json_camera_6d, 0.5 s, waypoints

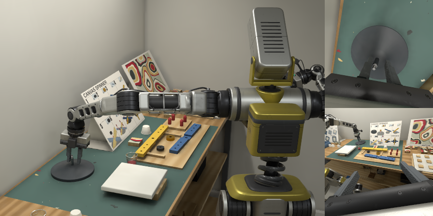R 523 -99 1989, -94 32 10, -6 -45 89, 110. L -367 215 1752, -13 92 37, 98 18 -10, 32. Base. Camera 877, 1 -94 -35
{"right": {"position": [0.523, -0.099, 1.989], "rotation": [-0.328, -0.834, -0.444, -0.056, -0.452, 0.890], "gripper": 0.110}, "left": {"position": [-0.367, 0.215, 1.752], "rotation": [0.164, -0.346, 0.924, 0.977, 0.184, -0.105], "gripper": 0.032}, "base": [0.000, 0.000, 0.000]}

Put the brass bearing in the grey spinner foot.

{"right": {"position": [0.522, -0.099, 1.988], "rotation": [-0.328, -0.834, -0.444, -0.057, -0.452, 0.890], "gripper": 0.110}, "left": {"position": [-0.346, 0.161, 1.753], "rotation": [0.162, -0.348, 0.923, 0.978, 0.185, -0.101], "gripper": 0.035}, "base": [0.000, 0.000, 0.000]}
